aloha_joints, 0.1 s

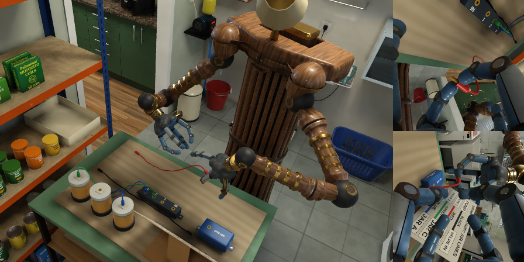R joints 64 39 -74 124 99 -78 2, 526 -29 325, -6 92 -38, 69 31 65, 56, tips 0 -38 179, 37 0 179, 0 38 179, -38 0 178. L joints 69 70 -90 131 89 -72 -116, 517 127 250, 3 -56 -83, 100 6 0, 8, tips 0 13 162, 115 0 177, 0 -14 161, -116 0 177. Torso joints 439. Base. Camera 1339 731 1364, -58 -50 -65, -71 69 11
[1.199, 1.223, -1.571, 2.292, 1.560, -1.261, -2.030, 0.04, 0.000, 0.013, 0.162, 0.115, 0.000, 0.177, 0.000, -0.014, 0.161, -0.116, 0.000, 0.177, 1.121, 0.683, -1.293, 2.165, 1.732, -1.355, 0.029, 0.29, 0.000, -0.038, 0.179, 0.037, 0.000, 0.179, 0.000, 0.038, 0.179, -0.038, 0.000, 0.178, 0.439, 0.000, 0.000, 0.000]

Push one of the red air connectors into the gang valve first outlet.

[1.200, 1.223, -1.571, 2.291, 1.562, -1.262, -2.031, 0.00, 0.000, 0.007, 0.157, 0.115, 0.000, 0.177, 0.000, -0.004, 0.154, -0.115, 0.000, 0.177, 1.107, 0.663, -1.306, 2.158, 1.711, -1.340, 0.024, 0.29, 0.000, -0.038, 0.179, 0.037, 0.000, 0.179, 0.000, 0.038, 0.179, -0.037, 0.000, 0.178, 0.439, 0.000, 0.000, 0.000]
